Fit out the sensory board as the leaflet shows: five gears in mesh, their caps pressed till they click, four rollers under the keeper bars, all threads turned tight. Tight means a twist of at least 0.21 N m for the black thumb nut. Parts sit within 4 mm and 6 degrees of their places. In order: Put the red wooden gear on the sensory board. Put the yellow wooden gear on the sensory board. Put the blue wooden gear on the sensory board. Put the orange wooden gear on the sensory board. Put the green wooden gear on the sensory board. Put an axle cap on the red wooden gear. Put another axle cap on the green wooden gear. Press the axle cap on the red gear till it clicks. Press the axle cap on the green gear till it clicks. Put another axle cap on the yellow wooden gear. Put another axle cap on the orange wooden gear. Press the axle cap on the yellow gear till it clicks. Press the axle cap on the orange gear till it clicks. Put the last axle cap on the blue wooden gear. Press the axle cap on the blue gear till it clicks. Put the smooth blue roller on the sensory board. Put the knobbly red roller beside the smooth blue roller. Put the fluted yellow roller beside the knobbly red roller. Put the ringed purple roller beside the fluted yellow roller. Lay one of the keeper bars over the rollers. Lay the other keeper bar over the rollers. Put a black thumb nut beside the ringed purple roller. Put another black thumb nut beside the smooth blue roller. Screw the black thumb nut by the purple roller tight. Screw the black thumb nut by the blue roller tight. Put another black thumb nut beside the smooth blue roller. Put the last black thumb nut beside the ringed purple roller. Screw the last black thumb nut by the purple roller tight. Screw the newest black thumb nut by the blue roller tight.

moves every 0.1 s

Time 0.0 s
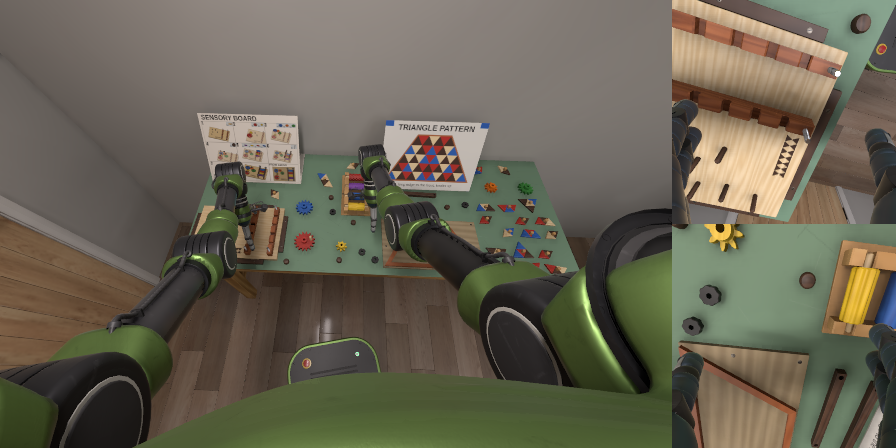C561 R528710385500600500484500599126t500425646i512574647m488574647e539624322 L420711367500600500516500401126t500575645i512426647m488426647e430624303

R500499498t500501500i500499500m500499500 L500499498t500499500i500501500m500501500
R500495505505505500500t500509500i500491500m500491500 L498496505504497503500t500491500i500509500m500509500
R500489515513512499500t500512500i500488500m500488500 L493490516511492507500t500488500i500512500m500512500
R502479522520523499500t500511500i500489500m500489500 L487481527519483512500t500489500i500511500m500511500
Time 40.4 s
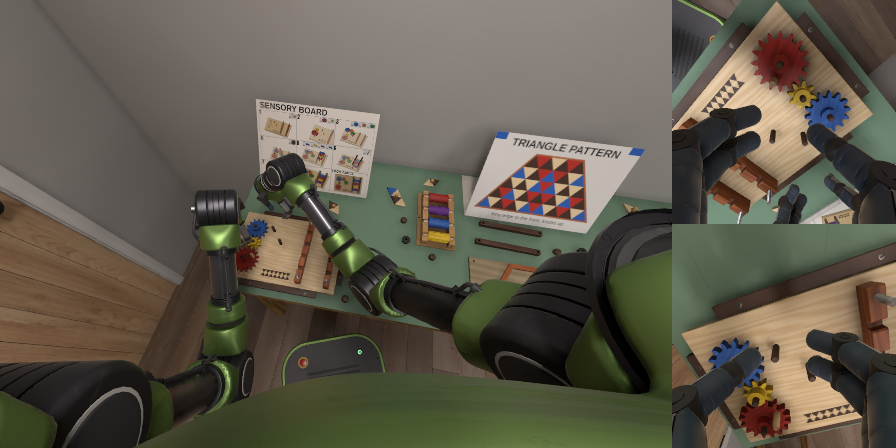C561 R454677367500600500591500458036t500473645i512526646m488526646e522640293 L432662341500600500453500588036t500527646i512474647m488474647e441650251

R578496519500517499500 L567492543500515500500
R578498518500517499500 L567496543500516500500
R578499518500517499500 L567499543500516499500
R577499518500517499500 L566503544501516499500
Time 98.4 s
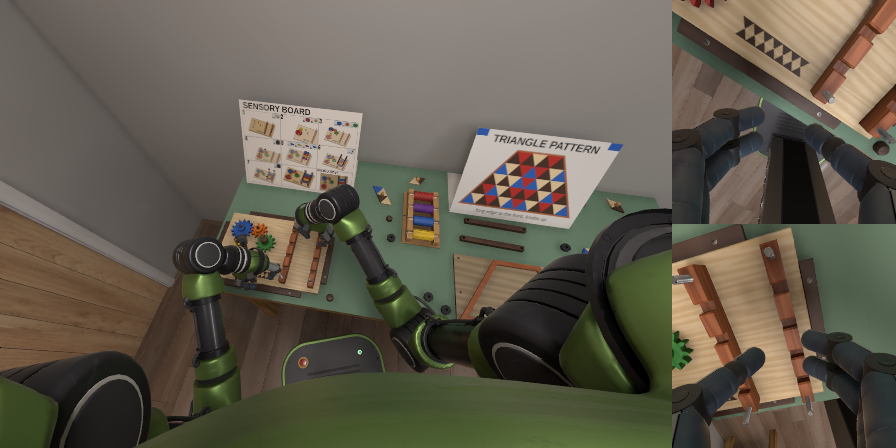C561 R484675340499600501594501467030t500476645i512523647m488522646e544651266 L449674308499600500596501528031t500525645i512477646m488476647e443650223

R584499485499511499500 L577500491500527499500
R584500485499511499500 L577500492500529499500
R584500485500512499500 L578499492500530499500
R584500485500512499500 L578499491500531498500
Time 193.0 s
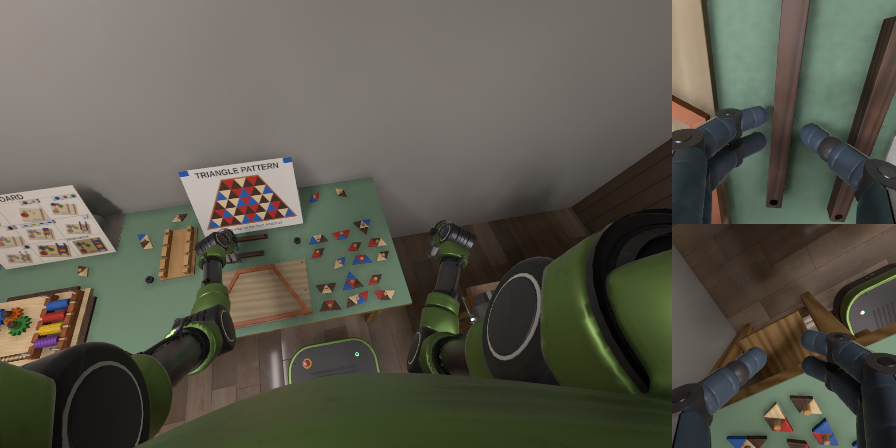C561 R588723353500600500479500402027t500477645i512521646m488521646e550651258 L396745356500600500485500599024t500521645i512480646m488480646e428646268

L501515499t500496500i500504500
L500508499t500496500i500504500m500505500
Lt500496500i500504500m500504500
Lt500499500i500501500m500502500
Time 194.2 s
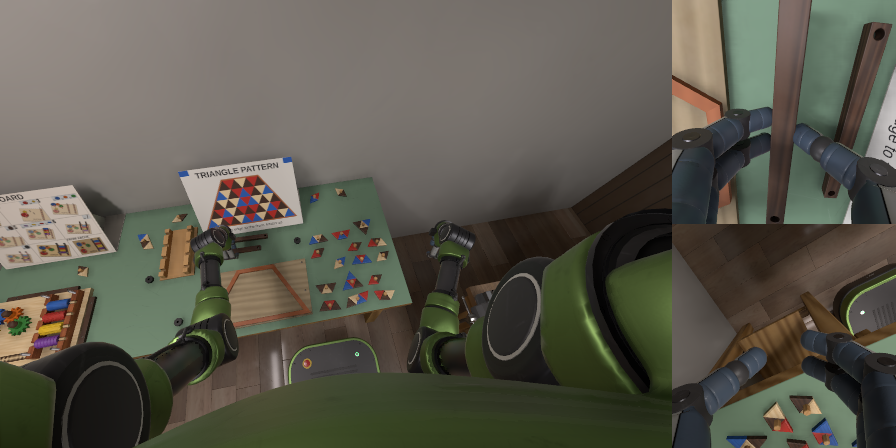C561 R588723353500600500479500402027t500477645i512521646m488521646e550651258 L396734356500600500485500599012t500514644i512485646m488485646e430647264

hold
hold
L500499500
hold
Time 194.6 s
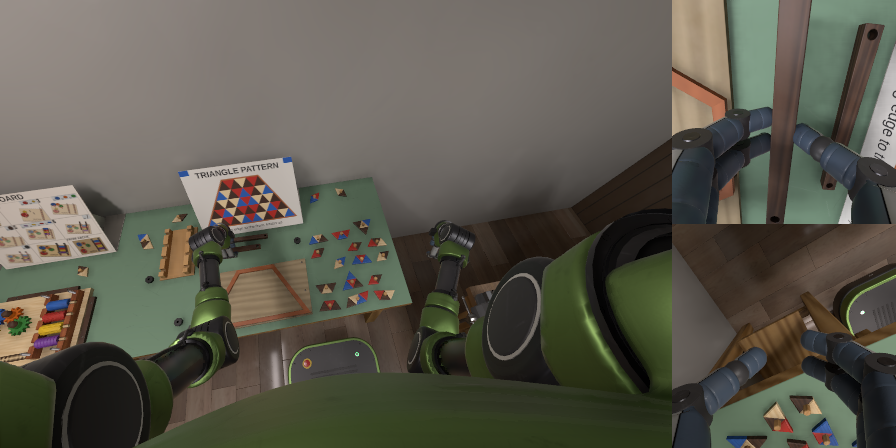C561 R588723353500600500479500402027t500477645i512521646m488521646e550651258 L396733356500600500485500599012t500514644i512485646m488485646e431648263

hold
hold
hold
R500499498
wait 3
R499500502 L502491494500511500500
R498500505 L505483489500523500500
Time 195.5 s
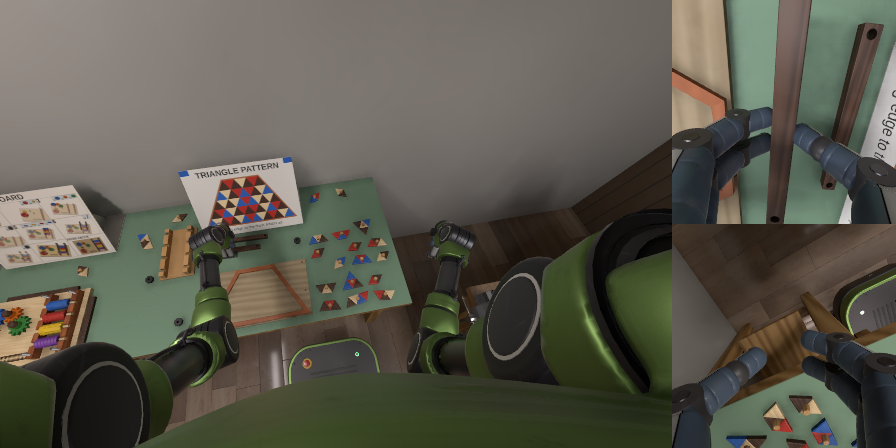C561 R588723353500600500479500402027t500477645i512521646m488521646e550651258 L397732356500600500487500599012t500514644i512485646m488485646e431648263

R498499505 L507477485500536500500
L508477483500543500500
L509480481500548500500
L510484479500551499500t500484493
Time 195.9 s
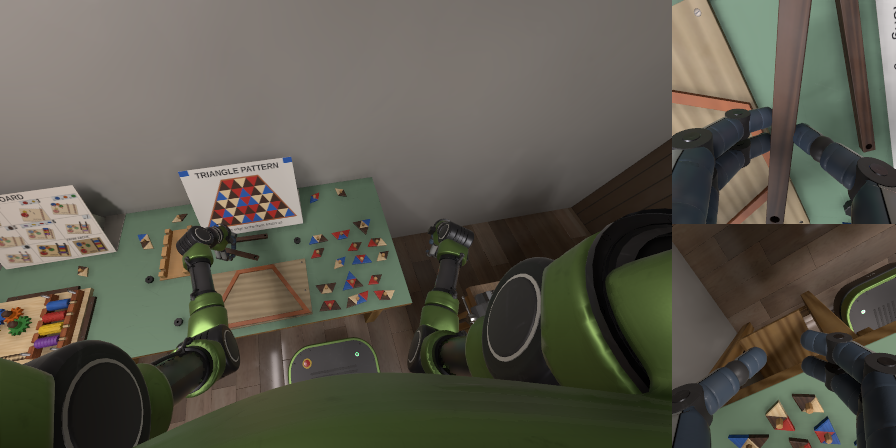C561 R587723355500600500479500402027t500477645i512521646m488521646e550651259 L399725350499600500532500595012t500514644i512485646m488485646e431649258

L511489478500553499500
L511492477500554499500
L512495476499554499500
L513497474499554500500
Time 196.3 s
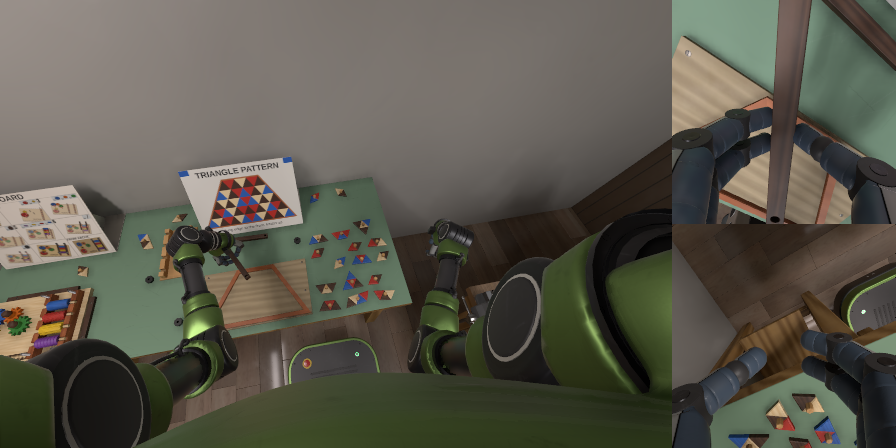C561 R587723355500600500479500402027t500477645i512521646m488521646e550651259 L403722343499600501581500558012t500514644i512485646m488485646e430649258

L514499472499553500500
L515500470499552500500
L515500469499545499500
L515500469498536499500
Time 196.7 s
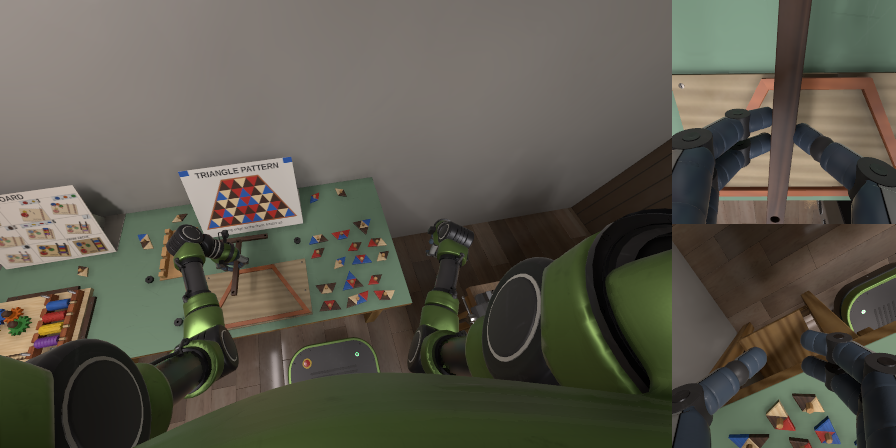C561 R587723355500600500479500402027t500477645i512521646m488521646e550651259 L408722334499600501600501502012t500514644i512485646m488485646e431649258

L511500477498522499500
L506500487
hold
hold
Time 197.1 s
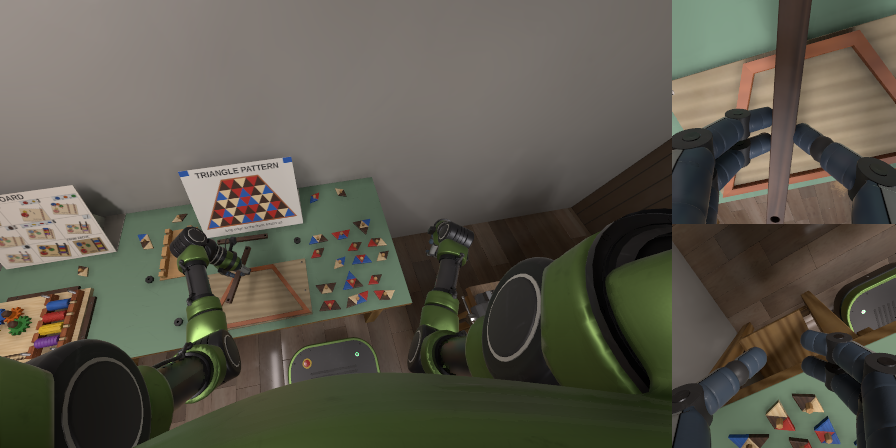C561 R587723355500600500479500402027t500477645i512521646m488521646e550651259 L410722328500600500598500482012t500514644i512485646m488485646e432649256

hold
hold
B501504502
B503510504
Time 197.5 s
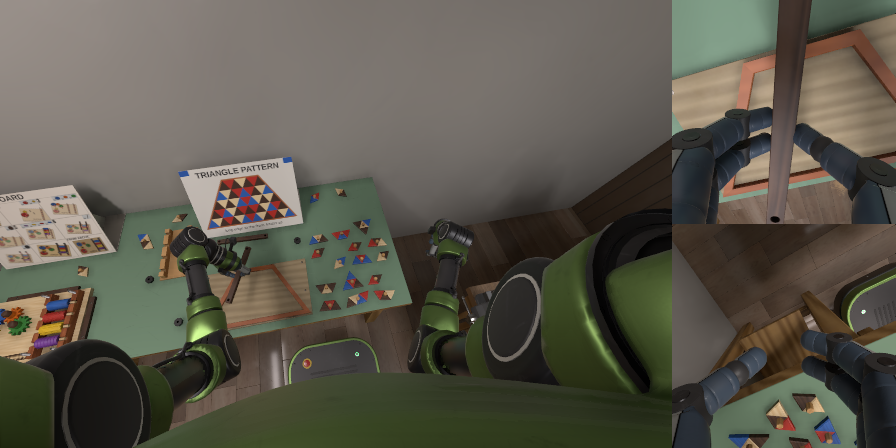C561 R587723355499600500479500402027t500477645i512521646m488521646e550651259 L410722328500600500598500483012t500514644i512485646m488485646e431649256

B506518507
B509526511
B511534514
B513541517
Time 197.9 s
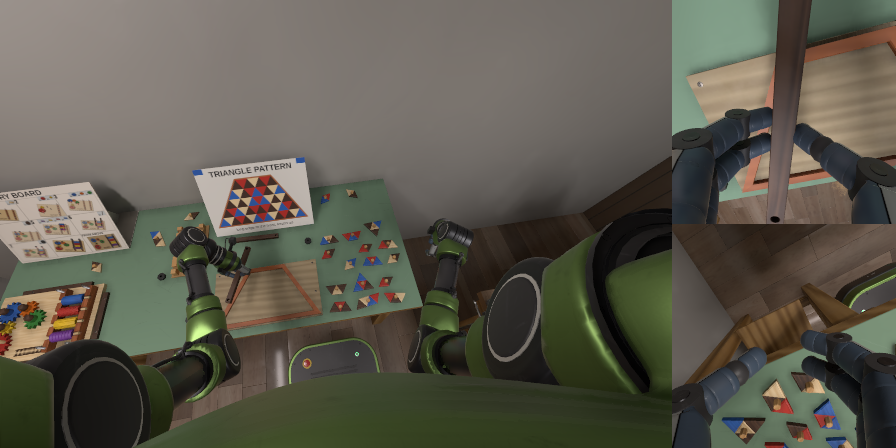C561 R586723355499600500479500402027t500477645i512521646m488521646e549651259 L409722328500600500598500483012t500514644i512485646m488485646e430649257

B515547519
Lt500484494i500516493m500517493 B517553522
B518558524
B519562526
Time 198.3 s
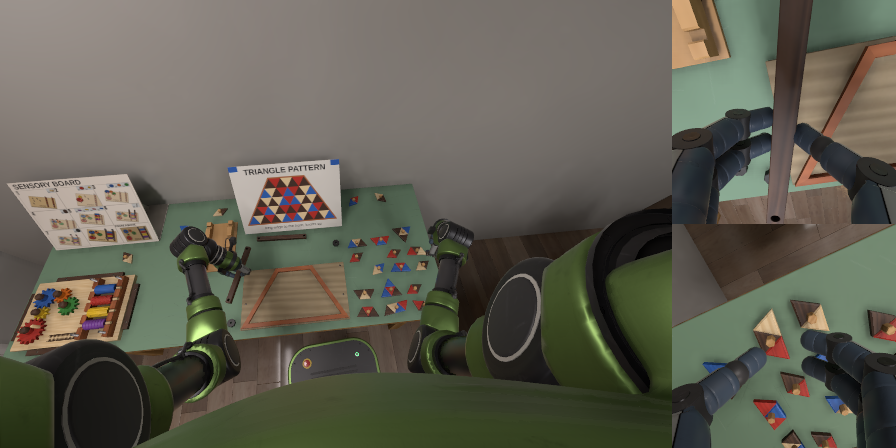C561 R587723355499600500479500402027t500477645i512521646m488521646e549651259 L410722328500600500598500483012t500515644i512485646m488486646e431649256

B520566527
Lt500484493i500514494m500515493 B521569529
B521571530
R499499499 Lt500485494i500513495m500514494 B521571530
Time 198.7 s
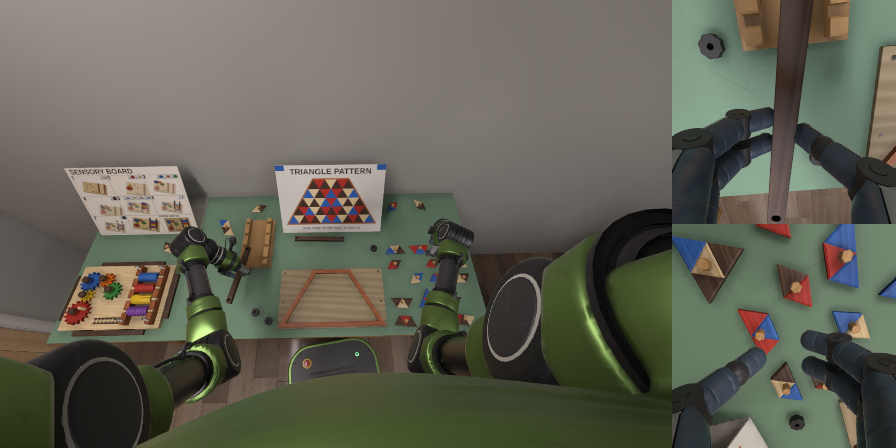C561 R587723354500600500479500402027t500477645i512521646m488521646e550651259 L410722328500600500598500483012t500515644i512486645m488486646e432649256

B522572530
B522571529
B521570529
B520567528
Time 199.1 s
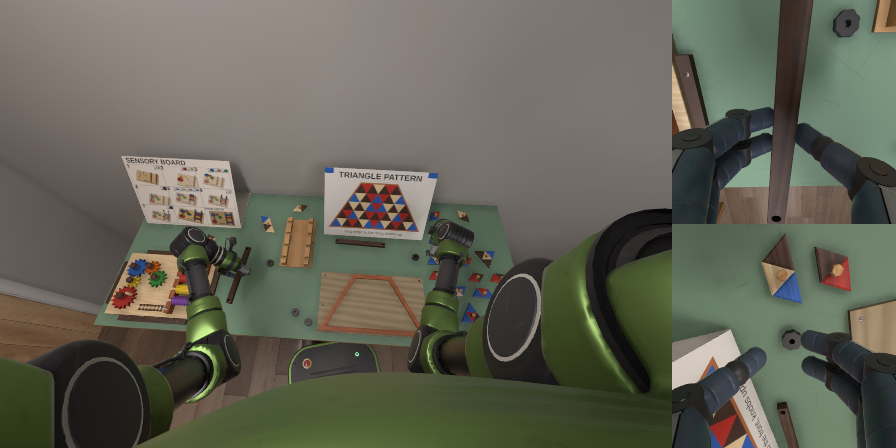C561 R587723354500600500479500402027t500477645i512521646m488521646e551651259 L411722328500600500598499483012t500515644i512486645m488486646e432649256

B520564527
R501499498500500500500 B519560525
B517555523
B515549520
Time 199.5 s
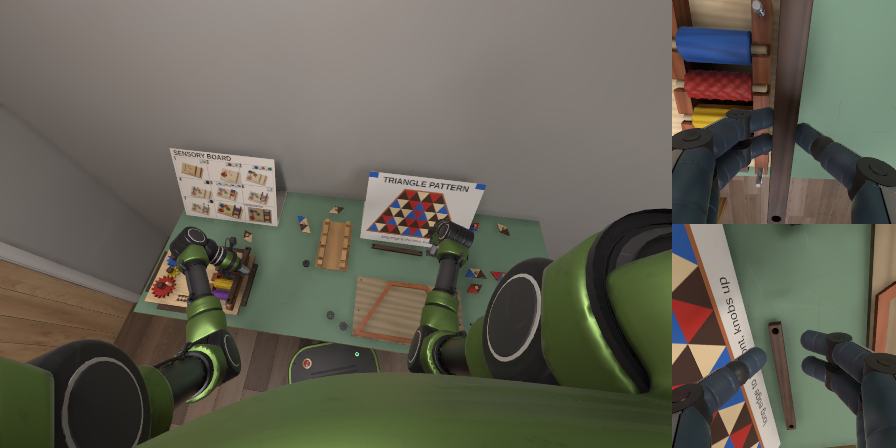C561 R588723354500600500479500402027t500477645i512521646m488521646e551651258 L411722328501600500598499483012t500515644i512486645m488486646e433649256

R502500499 B513543518
B511536515
B509529512
B507522509
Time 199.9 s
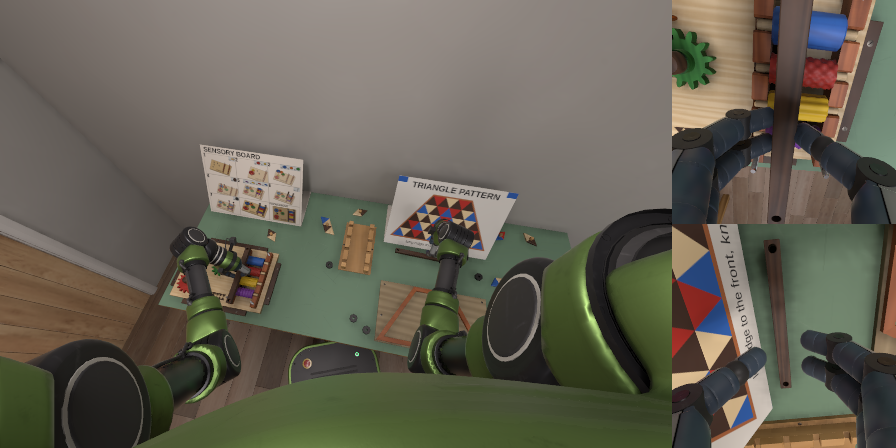C561 R588723354500600500479500402027t500477645i512521646m488521646e552651259 L411722328501600500598499483012t500515644i512486645m488486646e433649256

B505514506
B503506503
hold
hold
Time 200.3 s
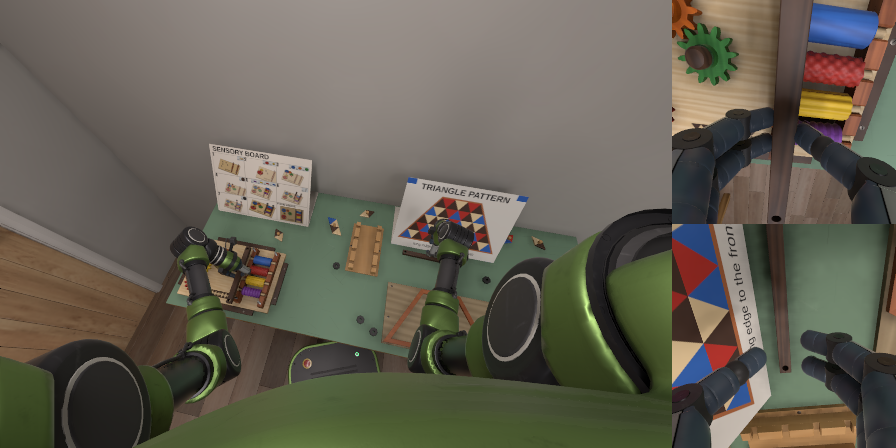C561 R588723354500600500479500402027t500477645i512521646m488521646e551651259 L411722328501600500598499483012t500515644i512486645m488486646e433649256

hold
hold
hold
hold
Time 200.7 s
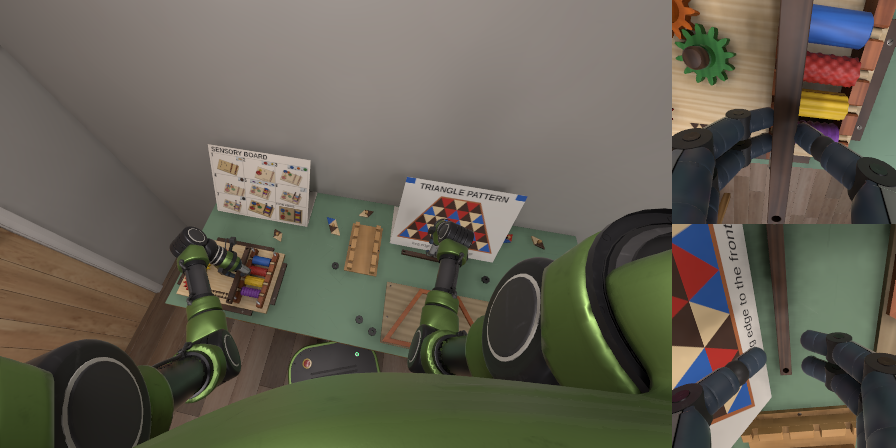C561 R587723355500600500479500402027t500477645i512521646m488521646e550651259 L410722328500600500598500483012t500515644i512486645m488486646e431649256

hold
hold
hold
R509505499500502500500 L507508507500502500500
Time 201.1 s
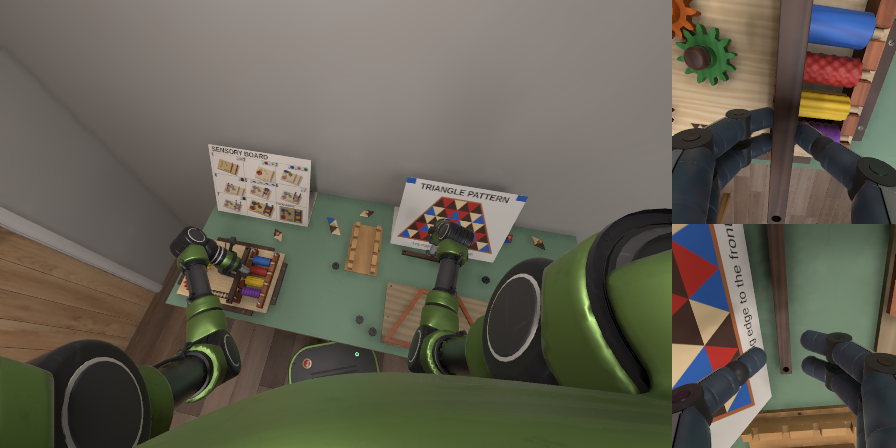C561 R587723355500600500479500402027t500477645i512521646m488521646e550651259 L410722328500600500598500483012t500515644i512486645m488486646e432649256

R516510499500503500500 L512515514501503501500
R515510499 L512515514
R509506499
R503502499 L503502502
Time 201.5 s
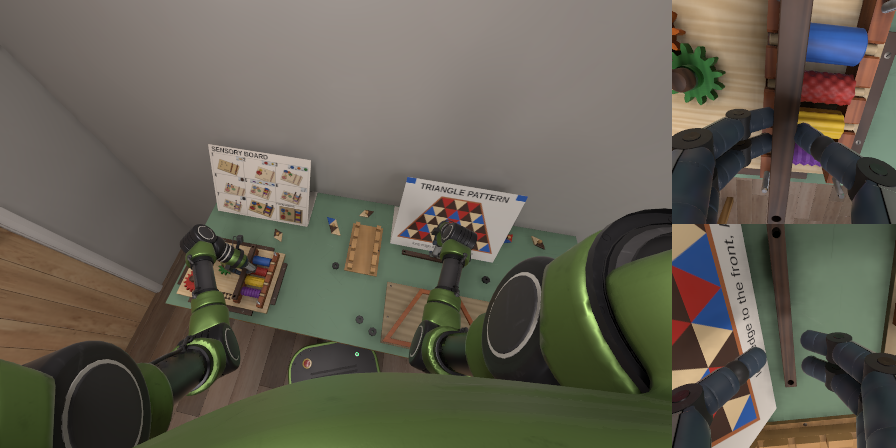C561 R591726354500600500476500403027t500477645i512521646m488521646e551651261 L414726332499600500598501480012t500515644i512486645m488486646e431649259

hold
hold
hold
L493502501500501500500
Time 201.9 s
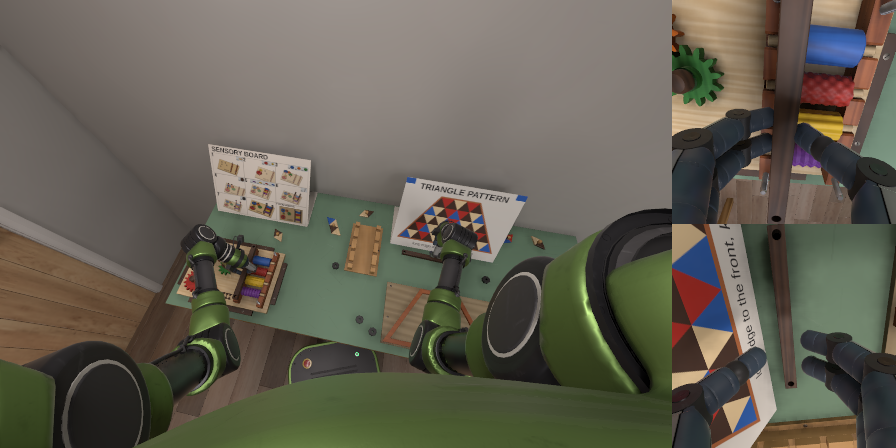C561 R592726355500600500476500403027t500477645i512521646m488521646e551651261 L414726333499600500598501480012t500515644i512486645m488486646e431649260

L487504503501502501500
L487505503
L492505502
L497505500
